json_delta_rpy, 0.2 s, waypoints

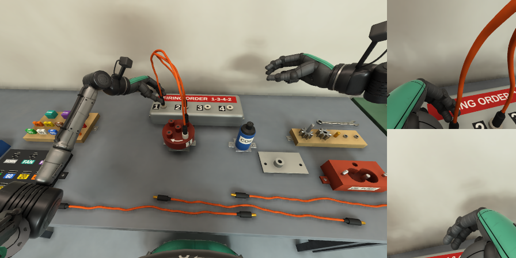R 533 -206 265, 19 90 -40, 98 -18 6, 23, tips 15 28 124, 24 66 125, 6 66 125, -10 40 66, -21 39 59. L 604 145 120, 1 -67 -74, -100 1 -2, 19, tips 15 -30 124, 24 -64 126, 6 -63 125, -10 -40 66, -22 -40 60. Base. Camera 110 3 498, 66 2 -75, 3 -100 0

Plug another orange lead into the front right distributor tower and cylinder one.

{"right": {"position": {"x": -0.1, "y": -0.1, "z": 0.0}, "thumb": {"thumb_x": 0.2, "thumb_y": -0.7, "thumb_z": 0.1}, "index": {"index_x": 0.2, "index_y": 0.3, "index_z": -0.4}, "middle": {"middle_x": 0.0, "middle_y": -0.1, "middle_z": 0.0}, "ring": {"ring_x": -0.1, "ring_y": 0.0, "ring_z": 0.1}, "little": {"little_x": 0.6, "little_y": 0.1, "little_z": -0.5}}, "left": {"position": {"x": 0.3, "y": -0.8, "z": 3.3}, "rotation": {"roll": 14.0, "pitch": 0.4, "yaw": 0.5}, "thumb": {"thumb_x": 0.0, "thumb_y": 0.8, "thumb_z": 0.3}, "index": {"index_x": 0.0, "index_y": 0.1, "index_z": 0.0}, "middle": {"middle_x": 0.0, "middle_y": 0.1, "middle_z": 0.0}, "ring": {"ring_x": 0.0, "ring_y": 0.1, "ring_z": 0.0}, "little": {"little_x": 0.1, "little_y": -0.1, "little_z": 0.3}}, "base": {"forward": 0.0, "left": 0.1, "turn_left": 0.0}}
